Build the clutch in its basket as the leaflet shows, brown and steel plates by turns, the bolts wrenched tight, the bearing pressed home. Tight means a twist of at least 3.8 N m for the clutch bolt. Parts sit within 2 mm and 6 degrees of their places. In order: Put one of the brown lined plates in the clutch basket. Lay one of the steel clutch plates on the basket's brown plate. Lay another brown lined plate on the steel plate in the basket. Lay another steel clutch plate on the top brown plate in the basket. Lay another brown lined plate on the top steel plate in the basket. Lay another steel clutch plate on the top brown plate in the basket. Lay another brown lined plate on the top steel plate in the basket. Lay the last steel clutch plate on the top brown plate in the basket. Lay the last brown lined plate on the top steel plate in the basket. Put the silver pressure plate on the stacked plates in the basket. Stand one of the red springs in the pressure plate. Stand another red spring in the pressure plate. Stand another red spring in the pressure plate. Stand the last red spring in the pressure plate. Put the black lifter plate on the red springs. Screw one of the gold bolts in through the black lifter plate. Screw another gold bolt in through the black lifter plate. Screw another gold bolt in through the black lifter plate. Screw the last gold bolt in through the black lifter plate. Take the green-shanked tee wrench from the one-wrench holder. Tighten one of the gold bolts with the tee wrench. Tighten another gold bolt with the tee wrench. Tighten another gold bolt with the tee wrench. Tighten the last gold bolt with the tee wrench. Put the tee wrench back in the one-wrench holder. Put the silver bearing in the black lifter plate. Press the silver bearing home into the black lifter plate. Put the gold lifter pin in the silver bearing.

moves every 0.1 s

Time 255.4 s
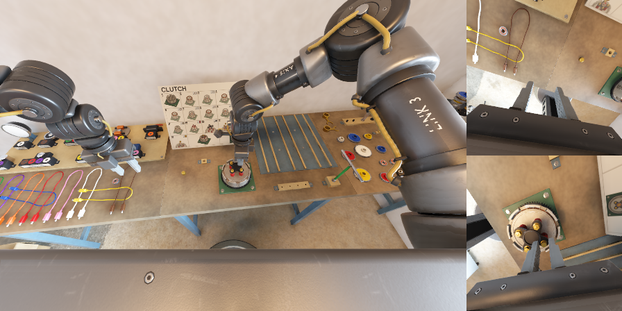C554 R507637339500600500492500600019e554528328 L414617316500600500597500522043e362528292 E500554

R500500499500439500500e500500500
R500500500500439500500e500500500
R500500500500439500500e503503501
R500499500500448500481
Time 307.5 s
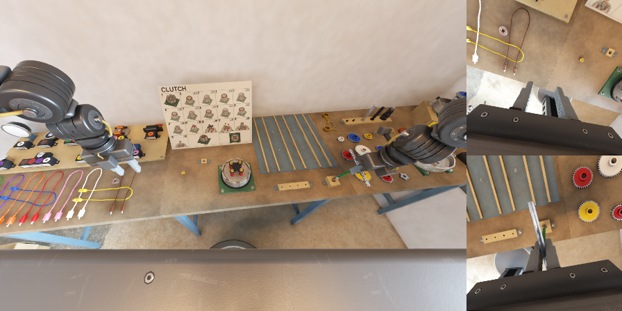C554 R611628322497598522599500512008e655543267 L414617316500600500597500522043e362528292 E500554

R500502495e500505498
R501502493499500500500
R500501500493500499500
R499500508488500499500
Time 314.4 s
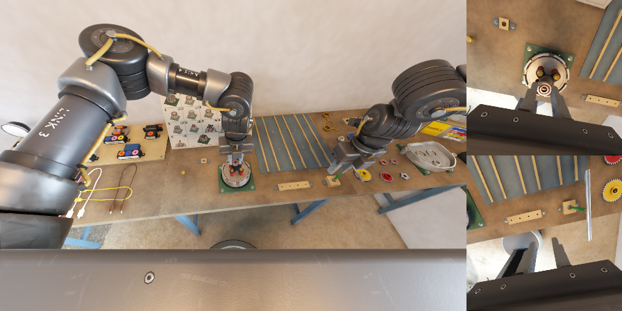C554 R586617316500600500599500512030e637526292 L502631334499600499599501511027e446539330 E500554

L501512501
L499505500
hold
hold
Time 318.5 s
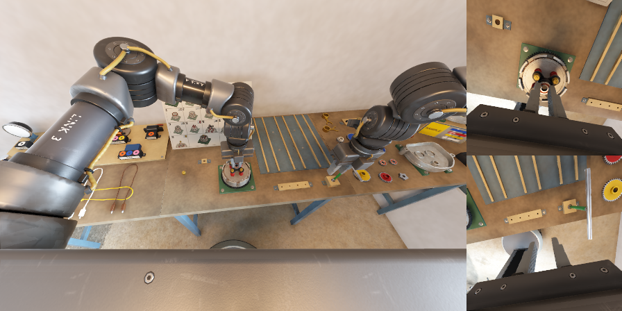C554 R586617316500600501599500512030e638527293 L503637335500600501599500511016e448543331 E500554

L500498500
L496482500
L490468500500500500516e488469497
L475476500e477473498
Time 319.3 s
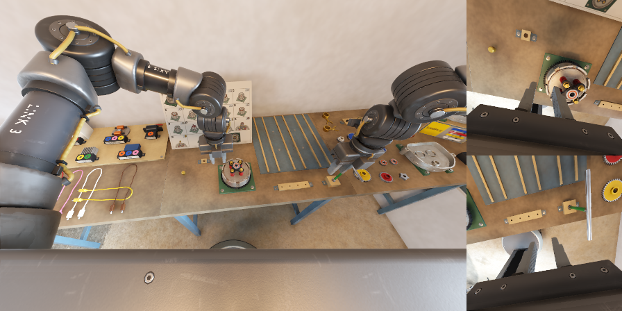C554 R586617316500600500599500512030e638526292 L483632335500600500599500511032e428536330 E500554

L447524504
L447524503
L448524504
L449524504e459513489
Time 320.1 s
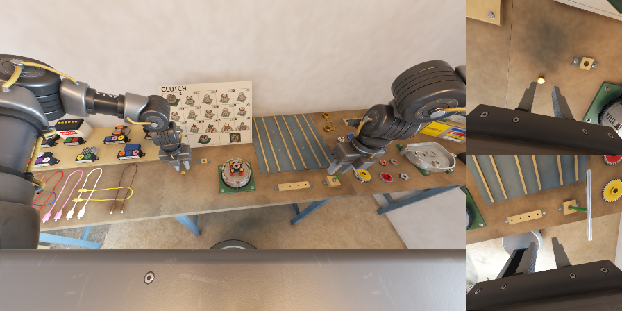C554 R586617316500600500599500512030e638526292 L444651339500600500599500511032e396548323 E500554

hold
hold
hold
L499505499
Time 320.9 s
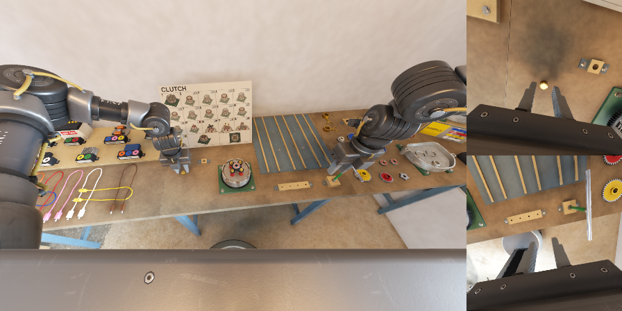C554 R586617316500600500599500512030e638526292 L443657338500600500599500511032e395553323 E500554

L500512500500500500477
L500507500
hold
hold
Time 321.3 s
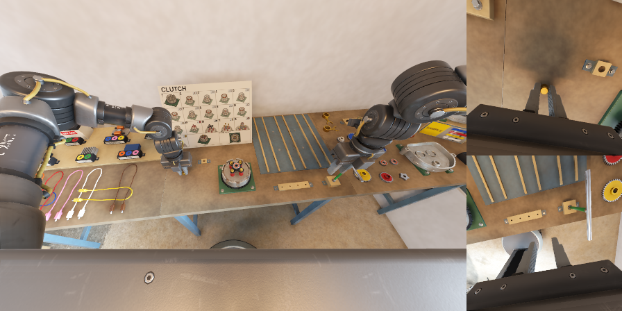C554 R586617316500600500599500512030e638526292 L443661338500600500599500511016e396555323 E500554

hold
hold
L500498500
L500489500
L500478500
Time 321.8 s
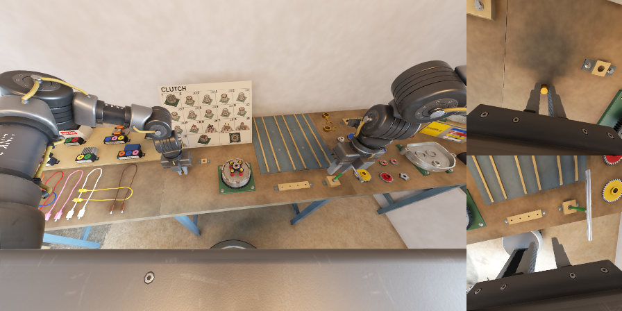C554 R586617316500600500599500512030e638526292 L443659338500600500599500511015e395554323 E500554

L503465499
L506456499e499467498
L513453499e507464500
L521455498e514467502
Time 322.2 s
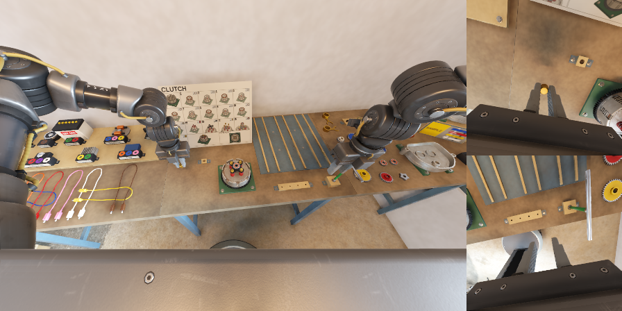C554 R586617316500600500599500512030e638526292 L446642338500600500599500511015e395542322 E500554

L532460497e523472505
L542469497e533480509
L551481496e544488512
L557491496e551495513
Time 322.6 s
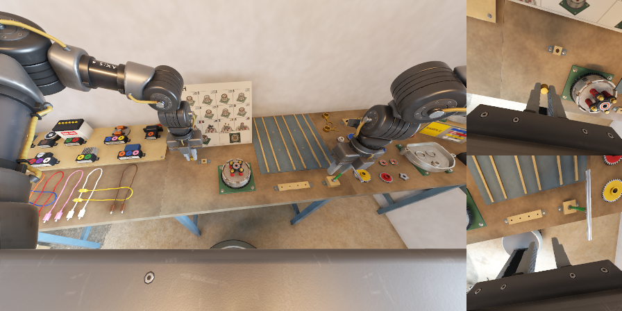C554 R586617316500600500599500512030e638526292 L462628337500600500599500511015e409532326 E500554

L561501495e556502512
L561507495e558506509
L562510495
L559509496
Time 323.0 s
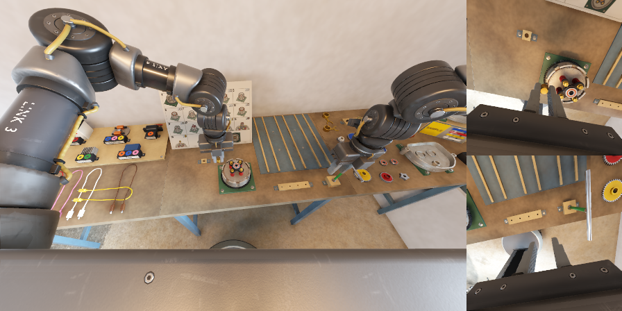C554 R586617316500600500599500512030e637526292 L489630335499600500599501511015e434534330 E500554

L545507496
L530505497
L514502498
L504501499
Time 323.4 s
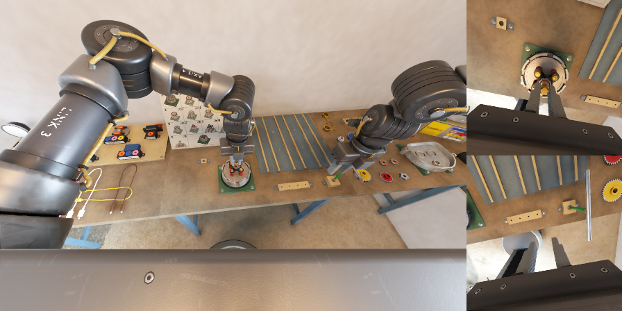C554 R586617316500600500599500512030e637526292 L503632334499600500599501511015e448537330 E500554

L500500500
hold
hold
L499501501
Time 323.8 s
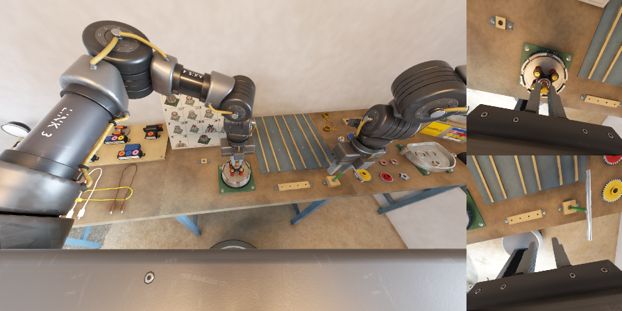C554 R586617316500600500599500512030e637526292 L503632334500600500599500511015e448537330 E500554

L499502502
L499504501
L500505500
L500506500
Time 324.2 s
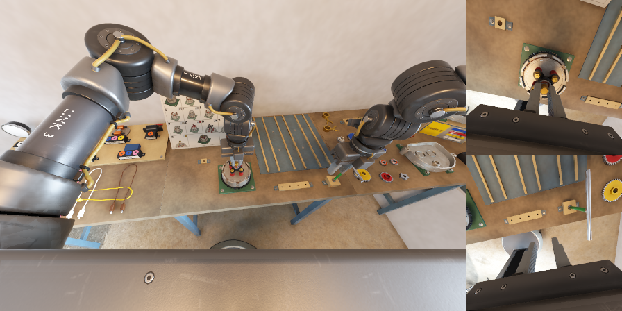C554 R586617316500600500599500512030e638526292 L503634334500600500599500511015e448539330 E500554

L500505500
hold
hold
hold
L500500500500500500511
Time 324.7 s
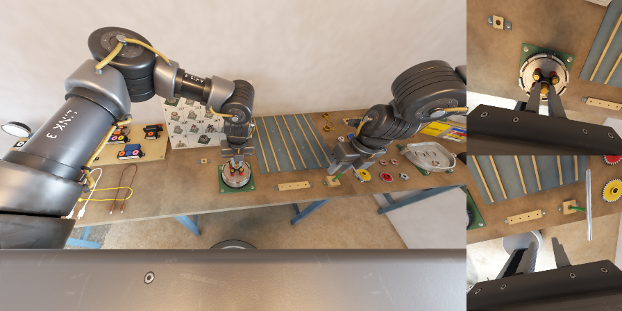C554 R586617316500600500599500512030e638526292 L503635334500600500599500511015e448540330 E500554

hold
hold
hold
L499495499
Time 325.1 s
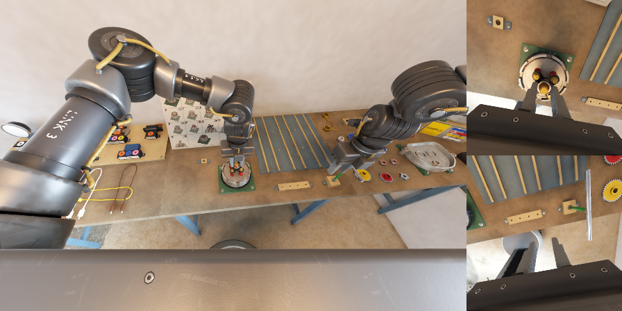C554 R586617316500600500599500512030e638526292 L503635334500600500599500511026e448540330 E500554

L499485499
L491478498
L477476496500499500500
L460480492500498500500
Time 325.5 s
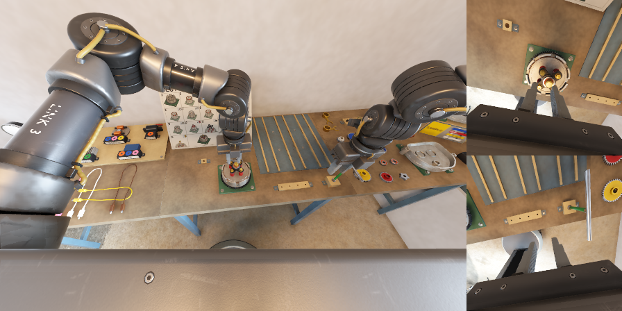C554 R586617316500600500599500512030e637526292 L498627333500600500599500511026e442534330 E500554

L448487490500498500500e449486498
L441493488500498500500e445488495
L440495488500498500500
L441494488499498500500
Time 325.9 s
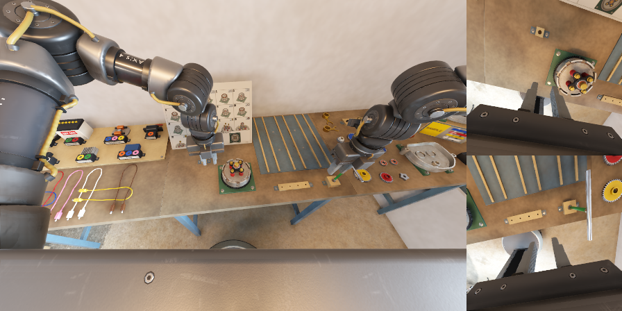C554 R586617316500600500599500512030e638526292 L475623328500600501599500514026e420529327 E500554

L441494488499498500500
L441494487499498500500
L440494487500498501500
L440494488500498501500e446496470
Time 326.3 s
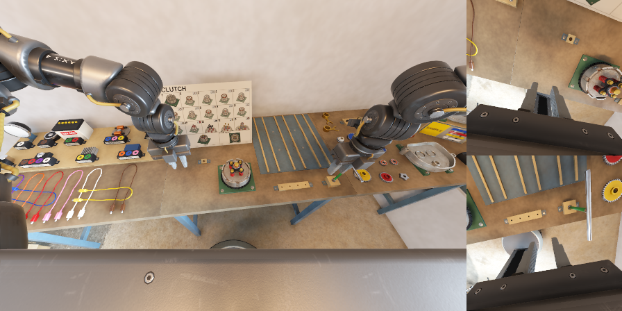C554 R586617316500600500599500512030e638526292 L450621323500600500598500517026e393528319 E500554

L440494488500498501500e444497464
L442494488500498500500e446497459
L442495488499498500500e452493455
L451495490499498500500e463495460
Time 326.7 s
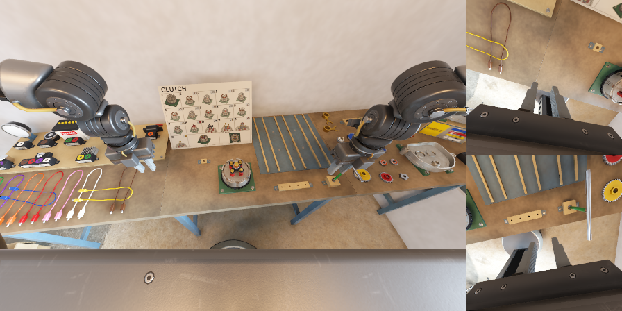C554 R586617316500600500599500512030e638526292 L424618318500600500598499520026e370526301 E500554

L465496492500498501500
L480498496500499501500
L492499499
hold
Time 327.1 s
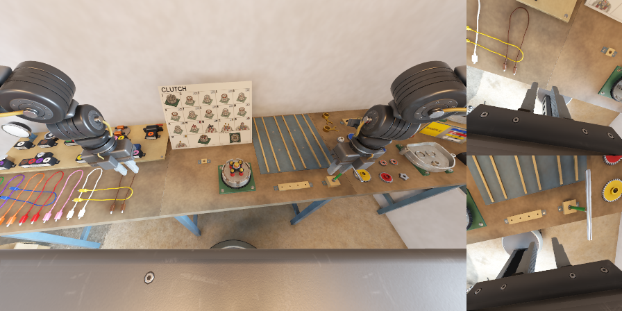C554 R586617316500600500599500512030e638526292 L414617316500600500598500522026e362527292 E500554

hold
hold
hold
hold
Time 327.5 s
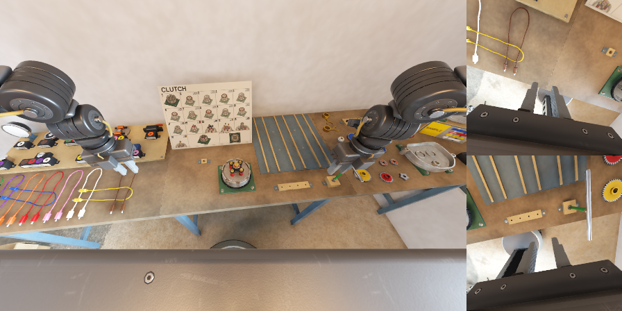C554 R586617316500600500599500512030e638526292 L414617316500600500598500522026e362527292 E500554

hold
hold
hold
hold
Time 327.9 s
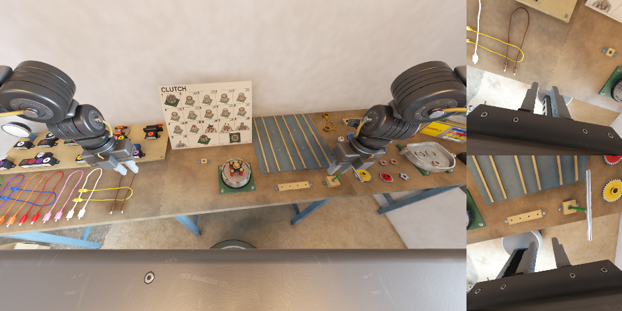C554 R586617316500600500599500512030e638526292 L414617316500600500598500522026e362527292 E500554

done
